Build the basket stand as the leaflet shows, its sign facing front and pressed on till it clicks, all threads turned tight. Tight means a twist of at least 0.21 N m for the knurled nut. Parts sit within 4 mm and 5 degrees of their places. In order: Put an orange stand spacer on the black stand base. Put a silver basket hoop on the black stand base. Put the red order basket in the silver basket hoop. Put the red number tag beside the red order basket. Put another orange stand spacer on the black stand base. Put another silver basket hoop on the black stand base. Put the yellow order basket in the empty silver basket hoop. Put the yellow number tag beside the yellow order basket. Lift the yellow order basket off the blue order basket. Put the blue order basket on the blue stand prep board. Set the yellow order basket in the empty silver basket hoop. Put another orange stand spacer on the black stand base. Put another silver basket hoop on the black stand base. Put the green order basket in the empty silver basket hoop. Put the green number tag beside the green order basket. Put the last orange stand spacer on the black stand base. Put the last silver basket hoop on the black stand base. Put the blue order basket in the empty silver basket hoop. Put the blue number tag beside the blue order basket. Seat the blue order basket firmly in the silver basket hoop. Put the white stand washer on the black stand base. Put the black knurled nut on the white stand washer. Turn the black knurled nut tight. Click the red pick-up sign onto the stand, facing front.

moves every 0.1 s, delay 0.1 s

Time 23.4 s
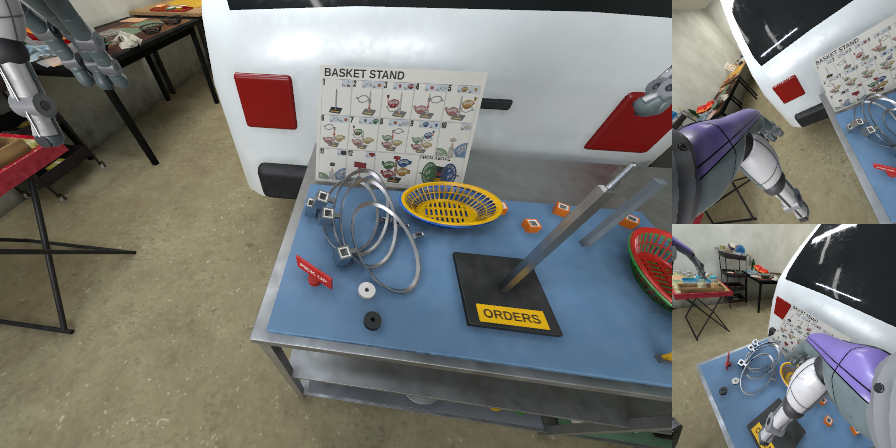C549 R572523292468594487461500592096t515488623i521606624m504606625r487607622e623523222 L437523309501600500514500401096t515512623i521394624m504394625r487393622e386520260 E492549

B508520498
B507518498
B507516498
B505513499
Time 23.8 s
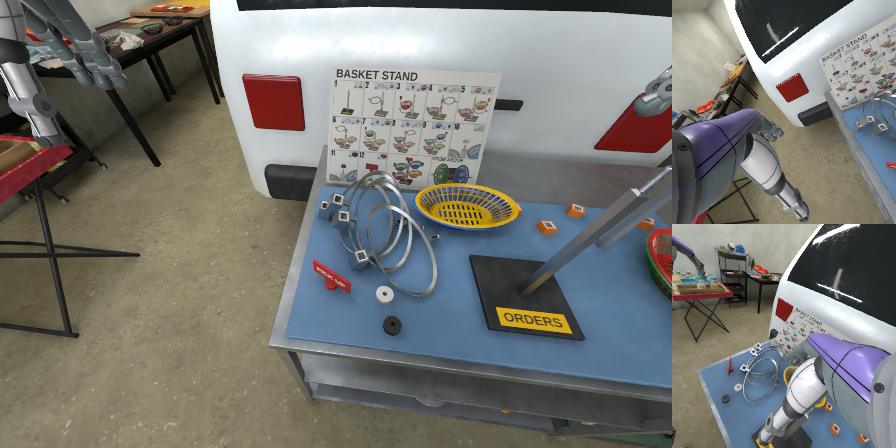C549 R572523292468594487461500592096t515488623i521606624m504606625r487607622e621523222 L437523309500600500514500401096t515512623i521394624m504394625r487393622e385520261 E492549

B504510499
B503508499
B502506500
hold
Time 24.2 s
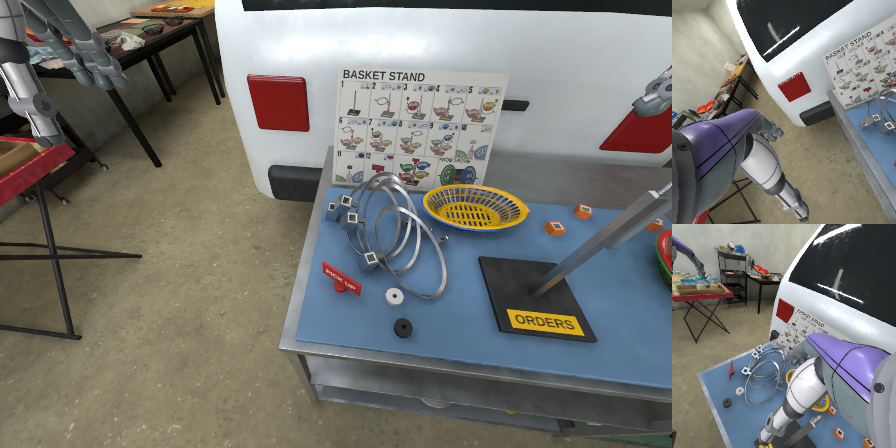C549 R572523292468594487461500592096t515488623i521606624m504606625r487607622e622523222 L437523309500600500514500401096t515512623i521394624m504394625r487393622e385521261 E492549

hold
hold
E498500
E483498
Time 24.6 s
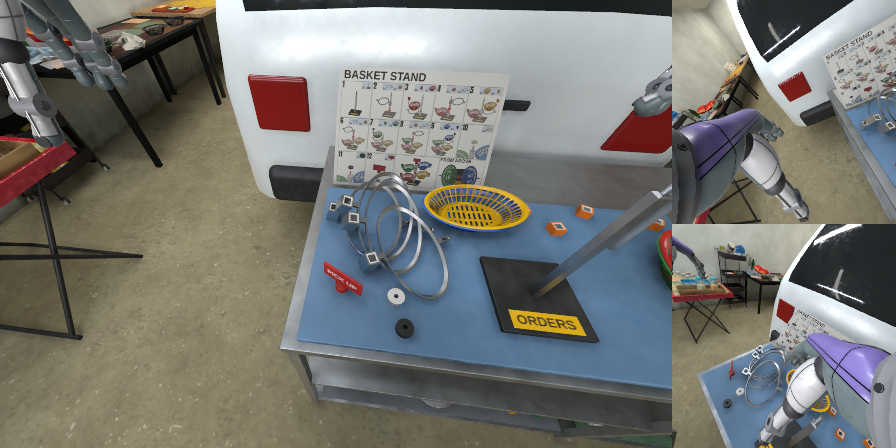C549 R572523292468594487461500592096t515488623i521606624m504606625r487607622e621523222 L437523309500600500514500401096t515512623i521394624m504394625r487393622e385521261 E492549

E455495
E420492
E390489
E372488
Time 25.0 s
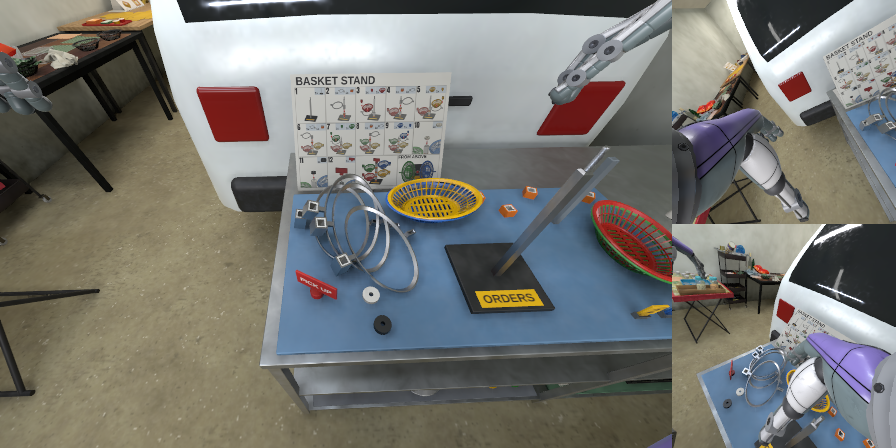C548 R556524307472594480442500581096t515488623i521606624m504606625r487607622e620523250 L421524294500600500535500406096t515512623i521394624m504394625r487393622e380521236 E479547

E368487
E379488
E403490
E437494
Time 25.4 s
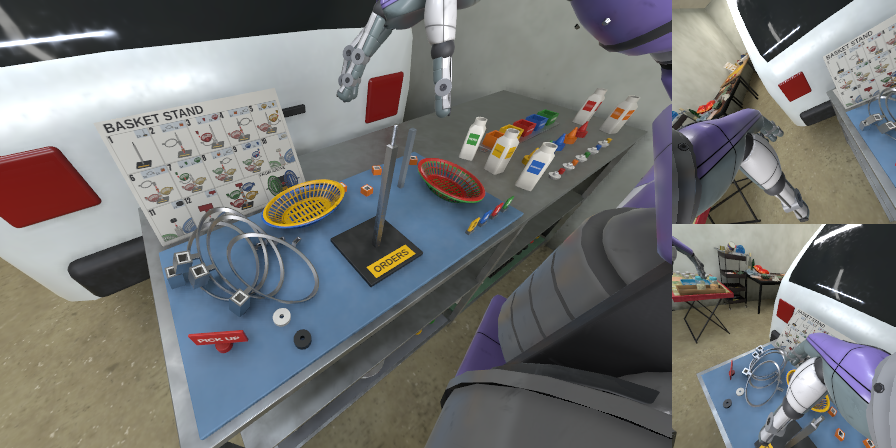C545 R506525327486594468408500539096t515488623i521606624m504606625r487607622e590524311 L398525245500600500579500439096t515512623i521394624m504394625r487393622e393522174 E448544

hold
hold
hold
hold
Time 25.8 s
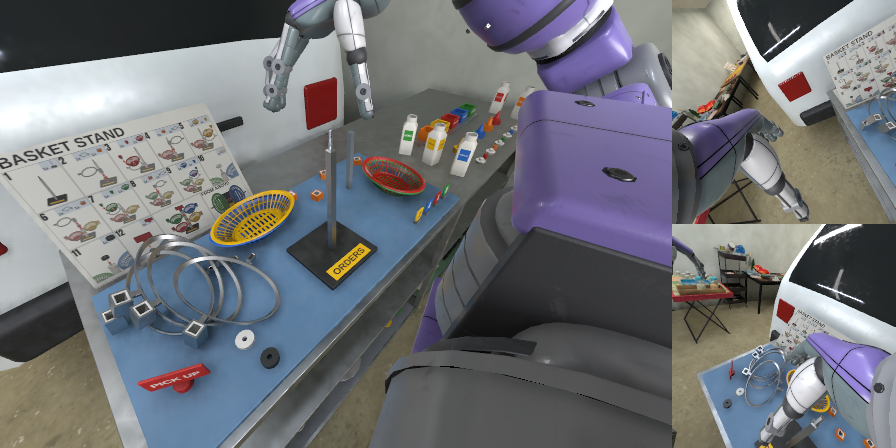C544 R490525327492594467403500524096t515488623i521606624m504606625r487607622e576525325 L396525229500600500588500452096t515512623i521394624m504394625r487393622e403523158 E439544

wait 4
Ri501500500m501500500r500484501
Ri502500500r500456492
Rm502500500r502437465
Ri502500500r503451448
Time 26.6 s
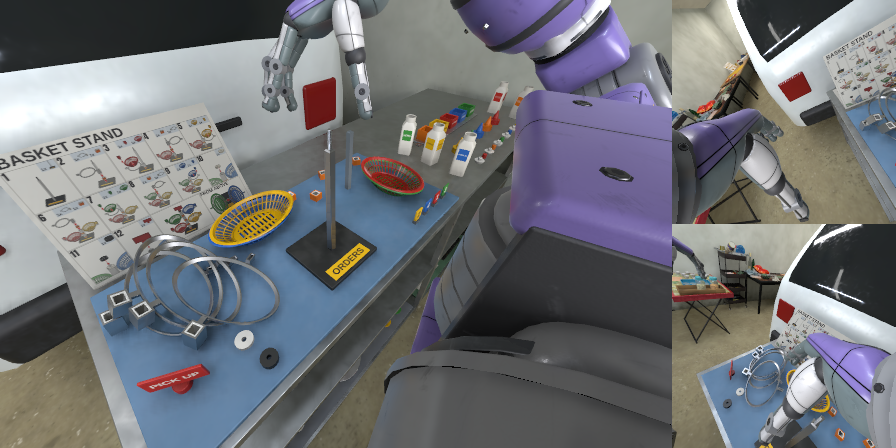C544 R490525327492594467403500524096t515488623i522605624m505606625r487576620e575525325 L396525229500600500588500452096t515512623i521394624m504394625r487393622e403523158 E438544

Rr503476456
Rr501496478
Rr500499493
Rt500501500i500496501m500498500r500501496
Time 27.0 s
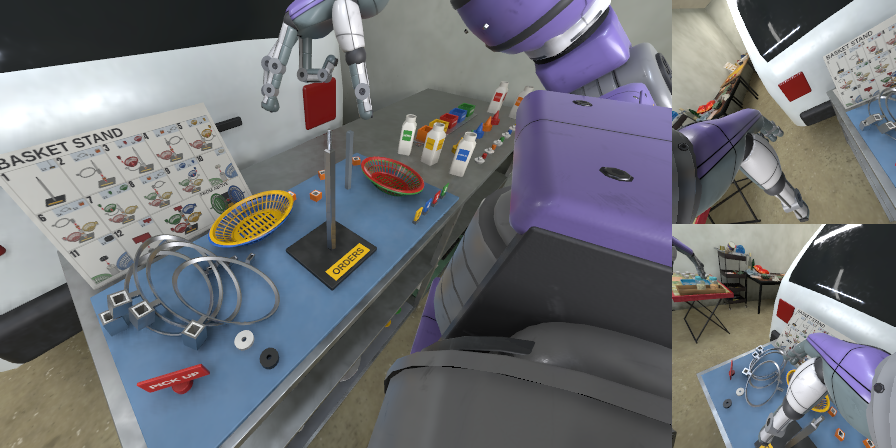C544 R490525327492594467403500524096t515488623i524605624m506606625r490539570e575525325 L396525229500600500588500452096t515512623i521394624m504394625r487393622e403523158 E438544

R496504508499502498500t500507501i500490501m500493500 L501505495501501499500e504501487
R491509518499505496500t500511501i500486501m500488500 L503513488503502498500e510504473
R486514529498508494500t500514501i500488500m500488500 L504523479505504496500e520509454
R481518539498510492500t500513500i500489500m500488500 L506532471507506494500e531516442
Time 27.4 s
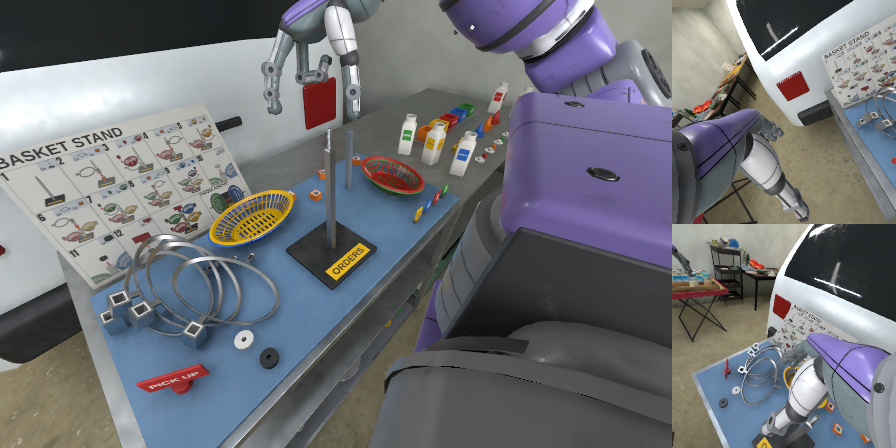C544 R487528332494594466404504528084t515496624i524593626m506597625r490540566e573524327 L397529225502600503587500450096t515512623i521394624m504394625r487393622e405523153 E438544

R479522544498511492500t500512500i500489500m500488500 L507535467508507494500e543515436
R480525544498512493500t500513500i500488500m500488500 L507536467508507494500
R483527543499511494500t500513500i500490500m500488500 L507536467508506493500
R484529541500510495500t500505500i500495500m500494500 L508536467508506493500
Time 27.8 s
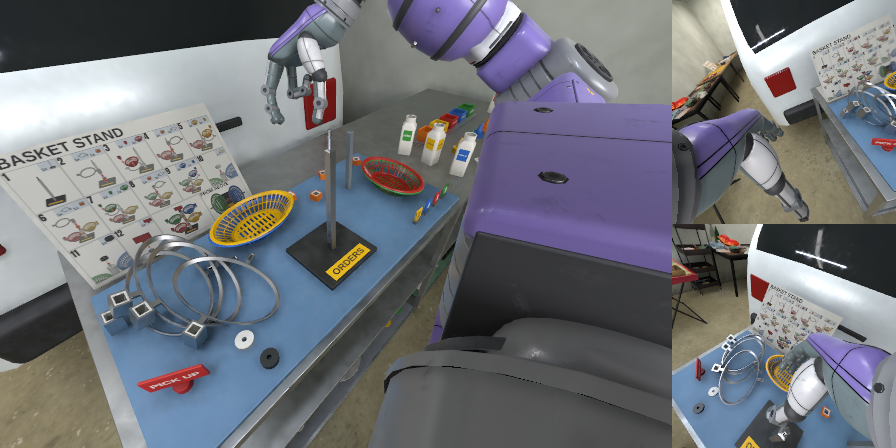C544 R479538351498593462411516543055t515512624i524580626m506583625r490540566e564525334 L400545212512598514581498441096t515512623i521394624m504394625r487393622e423529126 E438544

R486531539501509497500t500503500i500497500m500495500 L508536467508507494500
R487534539501508499500t500502500m500496500 L507536467508507494500e557480475
R490537537502507501500t500504499i500496499m500497499r500500499 L506535467508506494500
R492539535503506503500t499500500i500499500m500499500 L505536467508506494500
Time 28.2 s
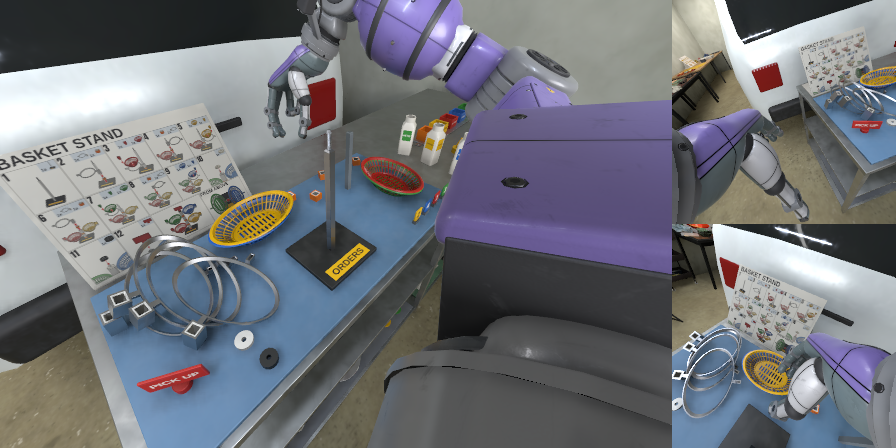C544 R473552368497592462418520554043t515517624i524575626m506576625r490540566e556527338 L404561198523594523574498433096t515512623i521394624m504394625r487393622e450520109 E438544

R493540533504506504500t500502500i500498500m500498500 L506537467508506494500
R494541533504505504500t500500501i500501500m500500501 L507536468507506494500
R494542533504505504500t500501500i500501500 L506529474505505495500
R494543533504506505500r500500501 L504521481504504496500
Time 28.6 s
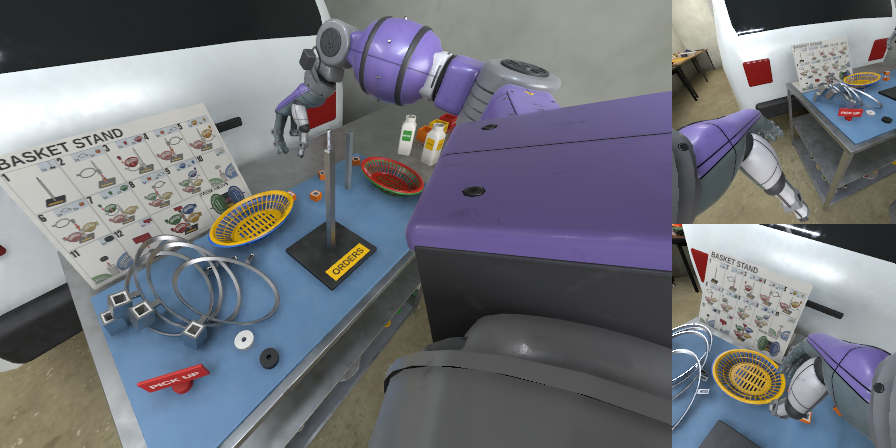C544 R470569383490594466422513561040t515519624i524574625m506574626r490540566e553529339 L407576184534589531568500427096t515512623i521394624m504394625r487393622e462519106 E438544

R494543533504506505500 L502511490502503498500
R494542533504505505500 L501504496
R494542534504505504500
R494542532503505504500
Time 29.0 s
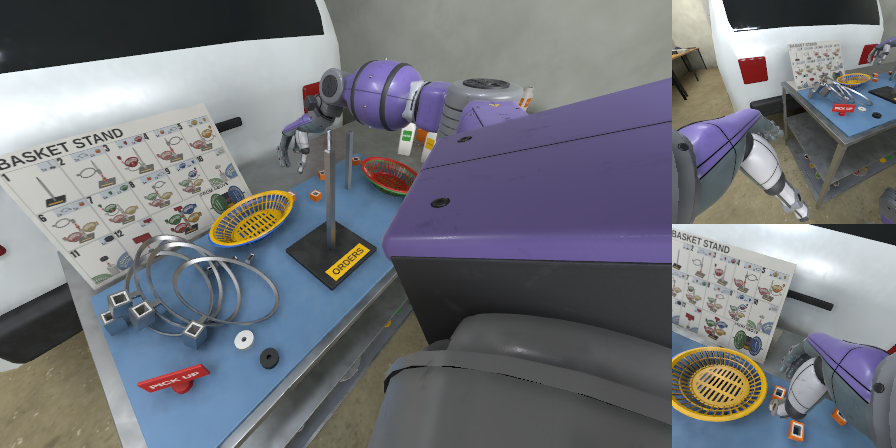C544 R467588397481594471426505567041t515519624i524575625m506575626r490540566e546534341 L408580181538587533566500424096t515512623i521394624m504394625r487393622e463520105 E438544

R493539522503504504500
R493536510502503502500e484514500
R496523503e492507499
R498508501e498502499
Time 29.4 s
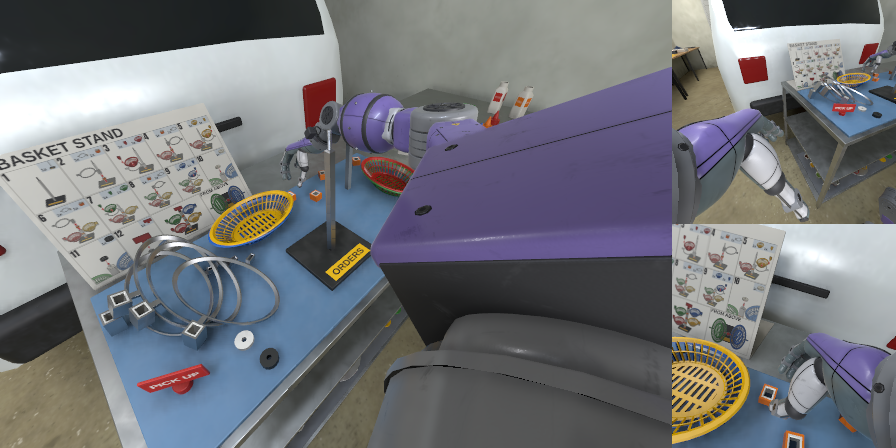C544 R465603405476594474429501570041t515519624i524575625m506575626r490540566e536543342 L408580181538587533566500425096t515512623i521394624m504394625r487393622e463520105 E438544

hold
hold
R499504500501499500500
R497509498501498500500
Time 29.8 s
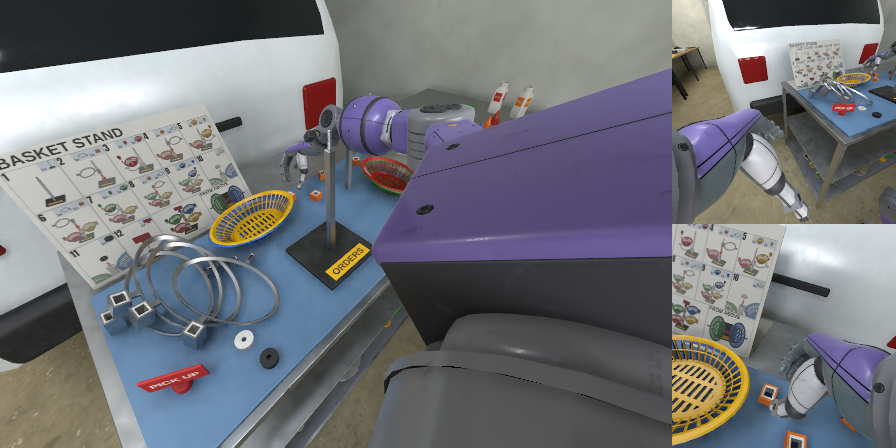C544 R464605405476594475429500571041t515519624i524575625m506575626r490540566e536543343 L408580181538587533566500424096t515512623i521394624m504394625r487393622e463520105 E438544

R495514497500497500500
R494517496500497500500
R494518496500498500500
R496514497
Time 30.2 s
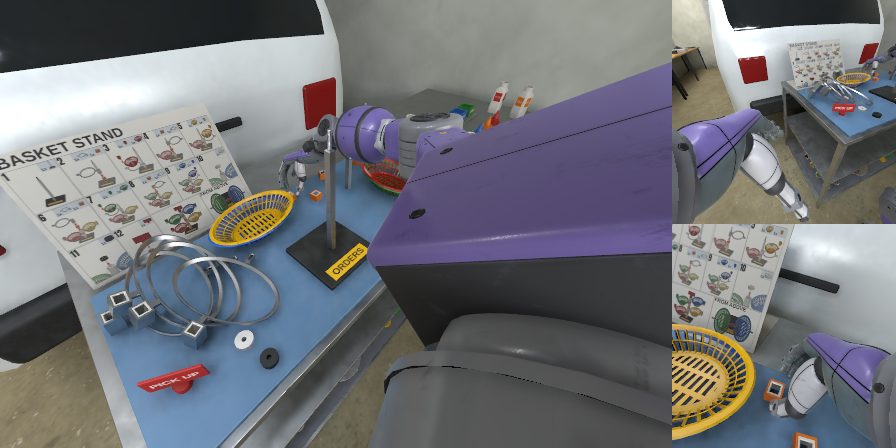C544 R462611404477594475426500568041t515519624i524575625m506575626r490540566e533546342 L408580181538587533566500424096t515512623i521394624m504394625r487393622e463520105 E438544

R498510498
R498505499
R499502499
hold
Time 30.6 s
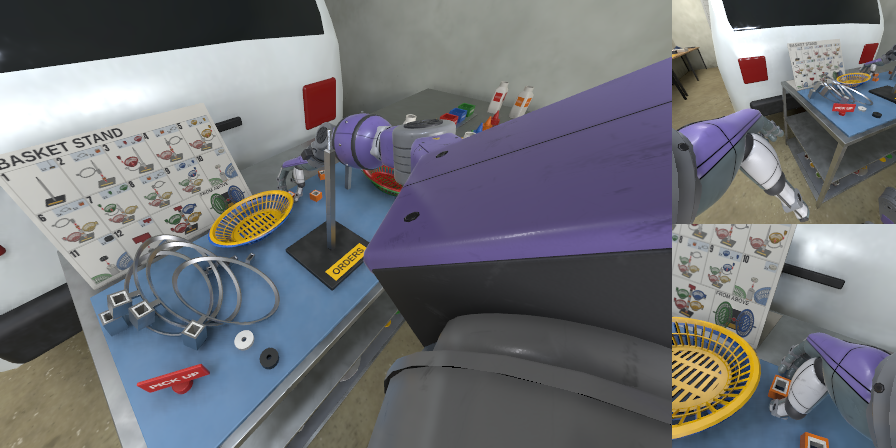C544 R461615403477594475426500567041t515519624i524575625m506575626r490540566e531549342 L408580181538587533566500425096t515512623i521394624m504394625r487393622e463520105 E438544

hold
R500500500
Rt500503500i500497500m500496499
Rt500505500i500495500m500494499
Ri500495500m500494500
Rt500504500i500495500m500495500
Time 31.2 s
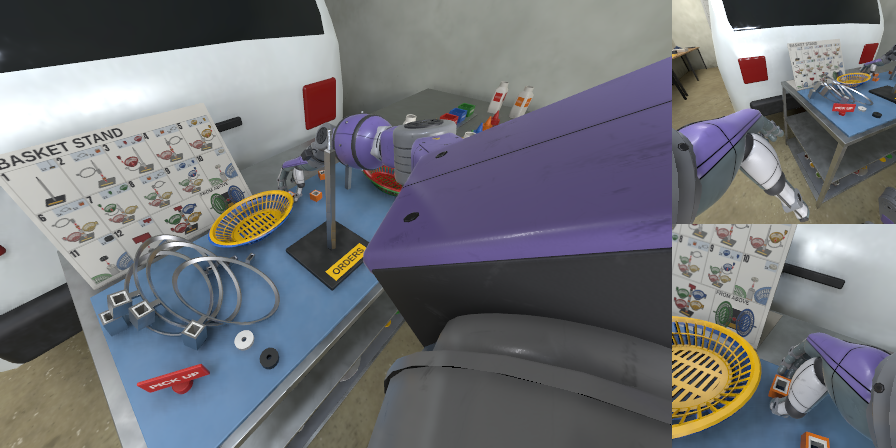C544 R461615403477594475426500568034t515522624i524571625m506571625r490540566e531549342 L408580181538587533566500424096t515512623i521394624m504394625r487393622e463520105 E438544

Rt500504500i500495500m500496500
Ri500495500m500495500
Rt500504500i500495500m500495500
Rt500499500i500495500m500495500
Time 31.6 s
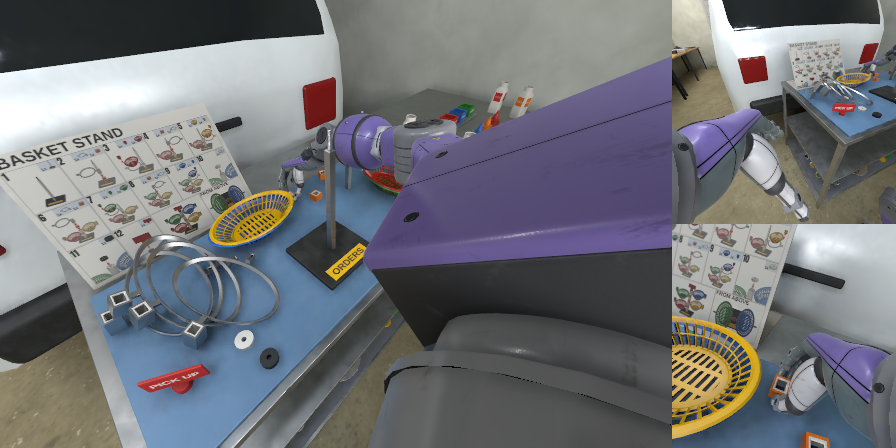C544 R461615403477594475426500568025t515525624i524566625m506566625r490540566e531549342 L408580181538587533566500424096t515512623i521394624m504394625r487393622e463520105 E438544

Rt500503499i500498499m500499499
Rt501512497i499496498m500496498r500500498
Rt502521495i499494498m500494497r500500497
Rt502521494i499492498m500492497
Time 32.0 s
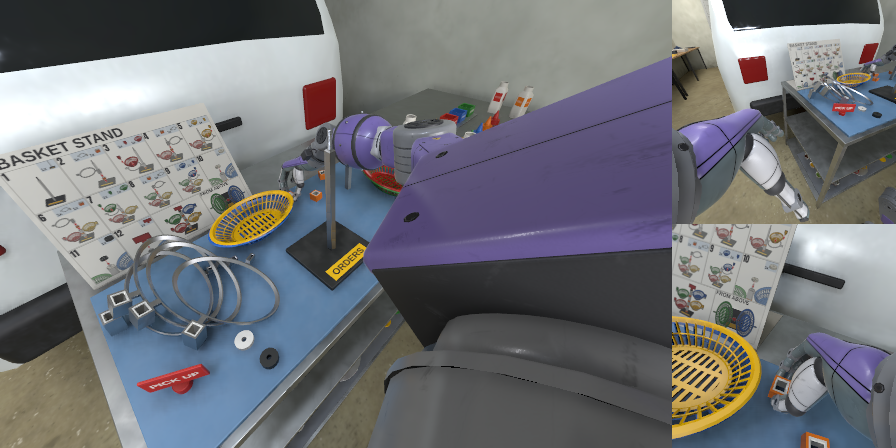C544 R461615403477594475426500568023t515526624i524564625m506564625r490540566e531549342 L408580181538587533566500424096t515512623i521394624m504394625r487393622e463520105 E438544

R500499500i499490497m500491496r500500497
R500496500i498489497m500490496r500500497
R500490500
R500484500m499490496r500500497
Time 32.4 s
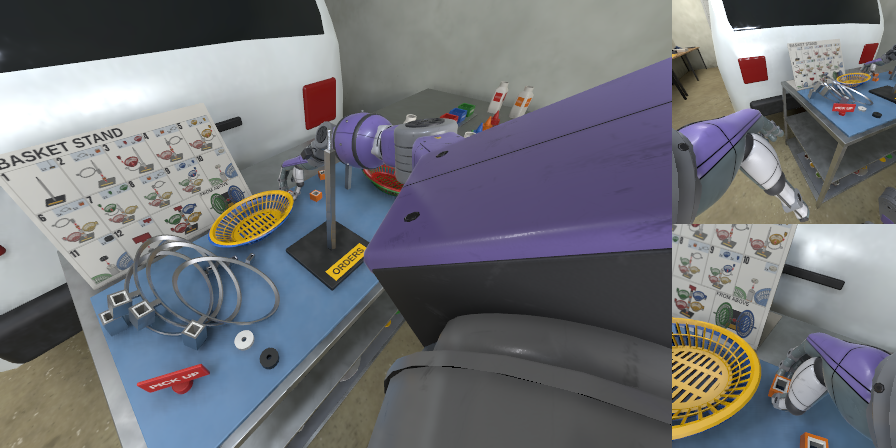C544 R461614403477594475426500568022t515528624i524564625m507564625r490540562e531548342 L408580181538587533566500424096t515512623i521394624m504394625r487393622e463520105 E438544

R500479500
R500482500r500500497
R500487500500499500500
R500494500r500501498
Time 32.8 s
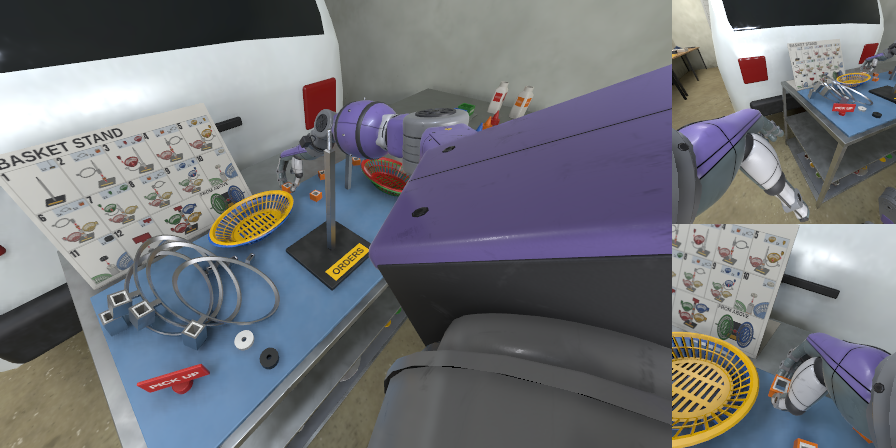C544 R461606403477594475426500567022t515528624i523564625m506564625r490540559e534545343 L408580181538587533566500424096t515512623i521394624m504394625r487393622e463520105 E438544

R500498500
hold
Rr499501499
R500498500
R502490499501500500500
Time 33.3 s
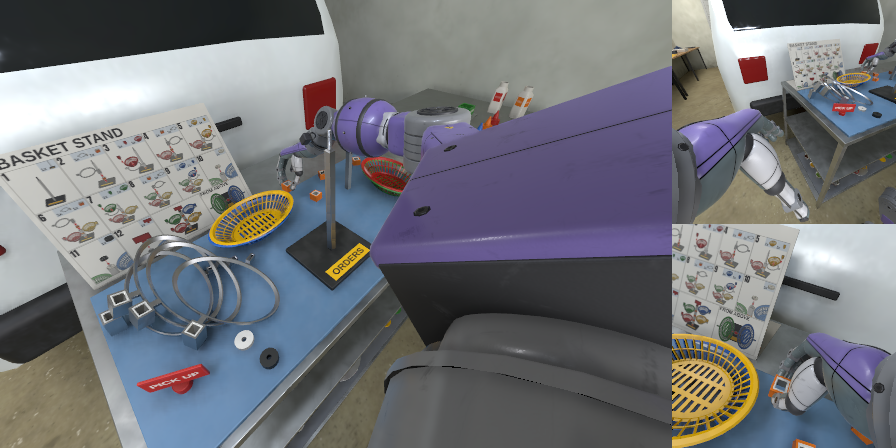C544 R461605403477594475426500567022t515528624i523564625m506564625r490542557e534544343 L408580181538587533566500424096t515512623i521394624m504394625r487393622e463520105 E438544

R505479497503499499500
R508465495506498497500 L500500500
R511456493507498496500
R512451492507497496500
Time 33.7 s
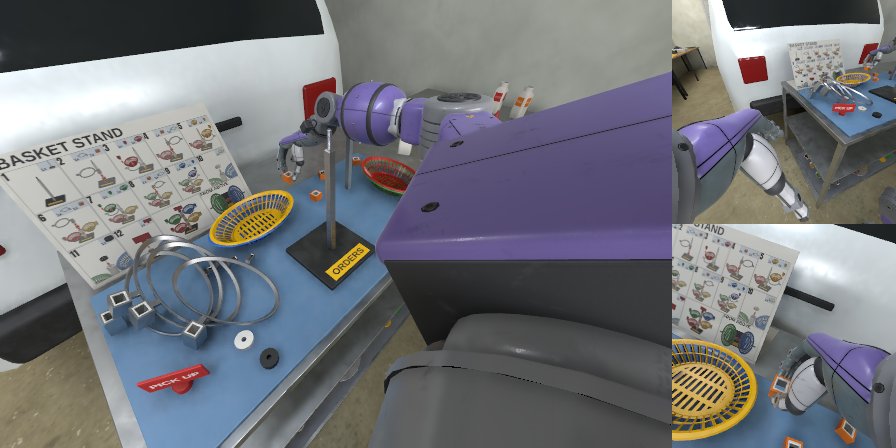C544 R463594401480596481425498566022t515528624i523564625m506564625r489542556e540539342 L408580181538587533566500424096t515512623i521394624m504394625r487393622e463520105 E438544

R512450492508497495500
R511450493508497495500
R511451493507498496500
R512453491506498496500
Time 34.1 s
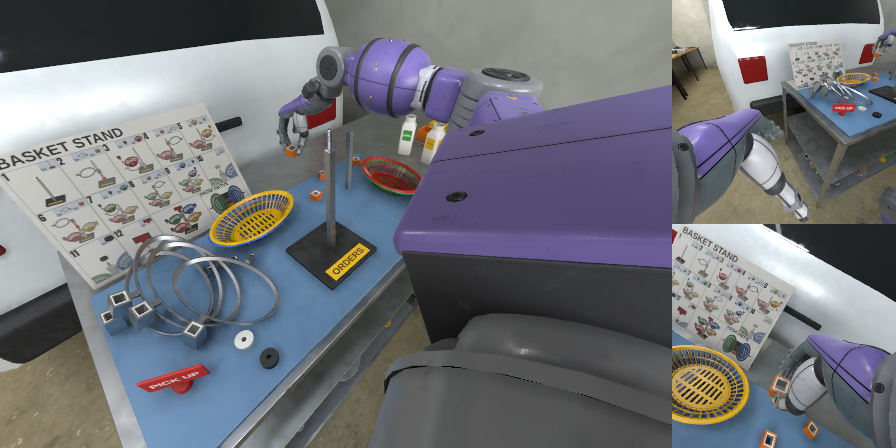C544 R469572398488599492422495562022t515528624i523564625m506564625r489542556e550531340 L408580181538587533566500424096t515512623i521394624m504394625r487393622e463520105 E438544

R513457488505498497500
R514459484504498498500
R514464481
R515466476499500500500
